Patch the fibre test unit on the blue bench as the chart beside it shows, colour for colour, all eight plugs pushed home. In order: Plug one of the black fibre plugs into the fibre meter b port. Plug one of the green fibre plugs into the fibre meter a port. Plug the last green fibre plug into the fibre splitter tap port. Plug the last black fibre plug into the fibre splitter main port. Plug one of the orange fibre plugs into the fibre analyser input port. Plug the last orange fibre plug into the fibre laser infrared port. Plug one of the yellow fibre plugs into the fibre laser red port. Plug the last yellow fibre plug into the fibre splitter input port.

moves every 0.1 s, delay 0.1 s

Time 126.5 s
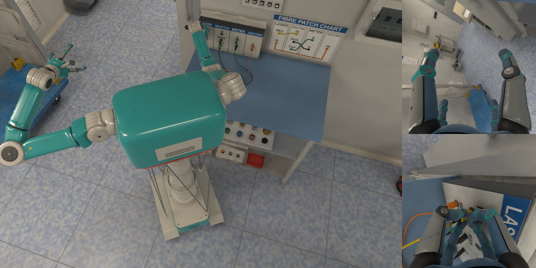C560 R506809600524571567583450523005t500487619i505500616m500506616r486500620e516784497 L356733471510546588591531473126t500573623i573500623m500427623r427500623e327742365

R503501507506500499500
R502501505
R501500501
R501499498
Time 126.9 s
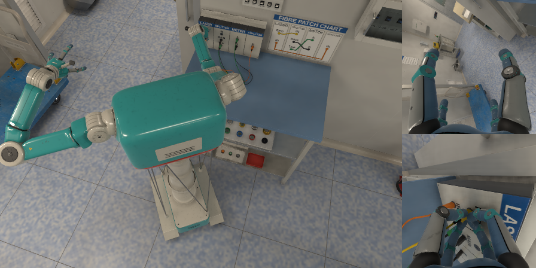C560 R507809600525567570583448520005t500487619i505500616m500506616r486500620e516787495 L356733471510546588591531473126t500573623i573500623m500427623r427500623e327742365

R500499495501500499500
hold
R499499496t500517490i485500489m500484488r526500481
Rt500519488i482500486m500481485r529500478
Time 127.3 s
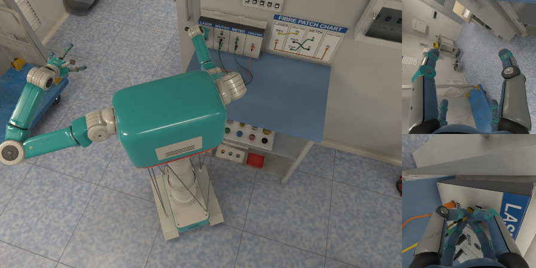C560 R507809599525565571582447520005t500487620i505500616m500506616r486500621e516788494 L356733472510547588591531473126t500573623i573500623m500427623r427500623e327742365

hold
R500499497t500519487
R501499502r529500477
R502500506t500515491i486500490m500485489r523500484
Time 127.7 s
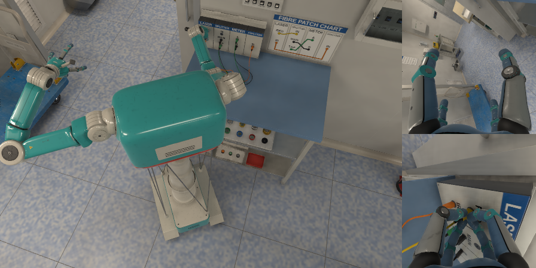C560 R507809599525565571582447520005t500487620i504500616m500506616r486500621e516787494 L356733472510547588591531473126t500573623i573500623m500427623r427500623e327742365

Rt500505498i495500497m500495497r509500496
Rt500499500i501500500m500501500r499500500
R501499503t500497500i502500500m500502500r498500500
R501499501i502500500m500502500r498500500
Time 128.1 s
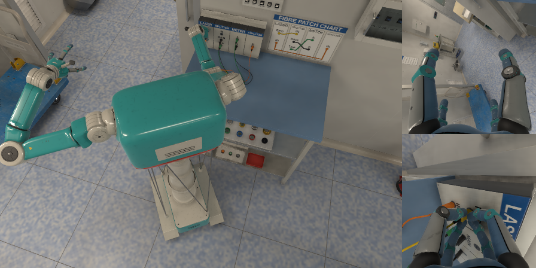C560 R507809600525566571582447520009t500486620i506500617m500508617r484500621e516787495 L356733471510547588591531473126t500573623i573500623m500427623r427500623e327742365

hold
Rt500499500
hold
hold
R498491490t500495501i506500501m500505501r496500500e503506496
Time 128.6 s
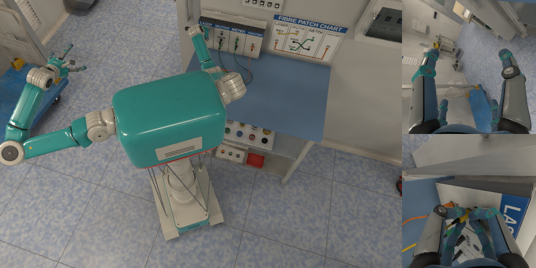C560 R507809600525566571582447520013t500483620i508500617m500510617r483500621e516787495 L356733472510547588591531473126t500573623i573500623m500427623r427500623e327742365

R496483481500499500500t500492502i511500503m500509503r494500501
R495481474500494500500t500492502i514500505m500512504r491500501
R495484471500489500500t500495502i512500505m500511504r494500502
R497491472500485499500i509500504m500509503
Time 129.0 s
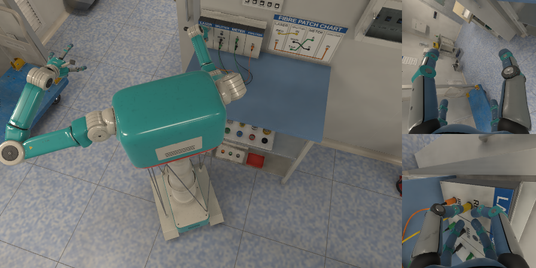C560 R505804594523566572582447523026t500477622i516500619m500516620r478500622e517791491 L356733472510547588591531473126t500573623i573500623m500427623r427500623e327742365

R500497475501483497500t500499501i506500502
R502501478502482496500
R502503480502482496500m500502501
R503504481503482496500
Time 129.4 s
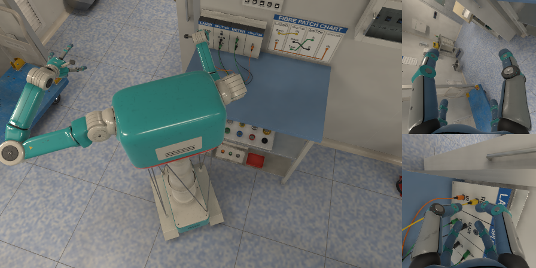C560 R504802583506564576572444541037t500474623i525500623m500525623r474500623e524800482 L356733472510547588591531473126t500573623i573500623m500427623r427500623e327742365

R503504482504482496500
R503504483505483495500
R503504484505483495500
R503504485506483496500
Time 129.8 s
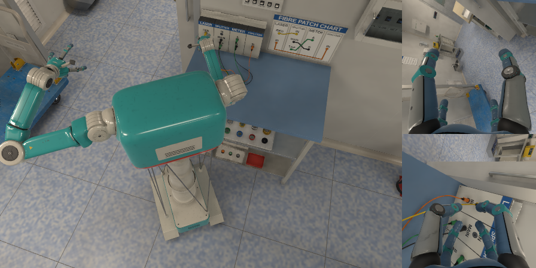C560 R504805574488560579553436556038t500474623i526500623m500526623r474500623e537807472 L356733472510547588591531473126t500573623i573500623m500427623r427500623e327742365

R503504485506483496500
R504505485506483496500
R504504486507482497500
R503504486507482498500
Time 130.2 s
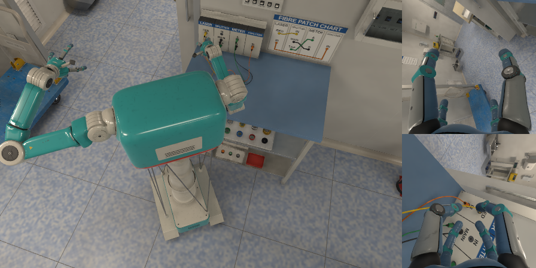C560 R505807568471554579533428561038t500474623i526500623m500526623r474500623e550809465 L356733472510547588591531473126t500573623i573500623m500427623r427500623e327742365

R503504486507483498500
R503504486507483498500
R503504486506482499500
R503504486506482499500
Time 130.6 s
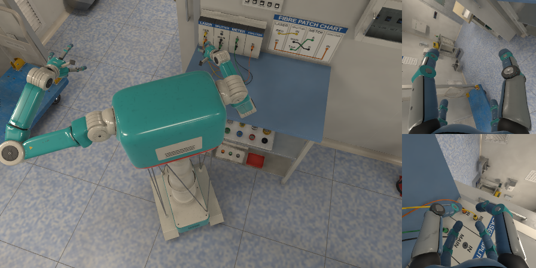C560 R506809562453547574515421560038t500474623i526500623m500526623r474500623e564806461 L356733472510547588591531473126t500573623i573500623m500427623r427500623e327742365

R503504487505481499500
R502504486504481500500
R503504486503481500500
R503504486501481500500
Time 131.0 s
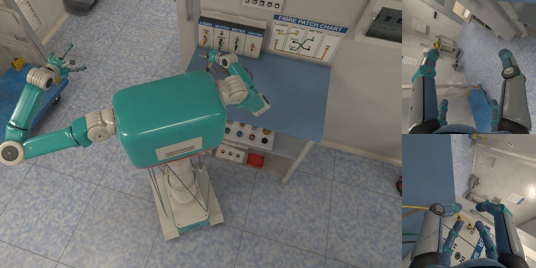C560 R506811556434543562498417556038t500474623i526500623m500526623r474500623e579797461 L356733472510547588591531473126t500573623i573500623m500427623r427500623e327742365

R504503487500481500500
R503503487500481499500
R502503486499481498500
R502502486498481498500
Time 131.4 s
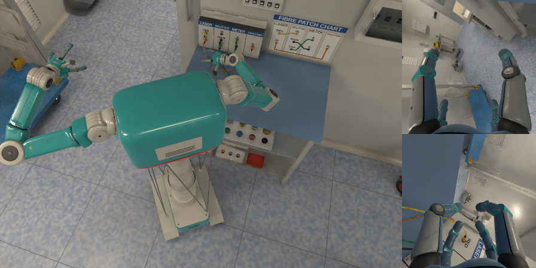C560 R508814550420544541482417553038t500474623i526500623m500526623r474500623e585791464 L356733472510547588591531473126t500573623i573500623m500427623r427500623e327742365

R503502487497481498500
R503503487496482497500
R502503487496482495500
R503503487496482494500
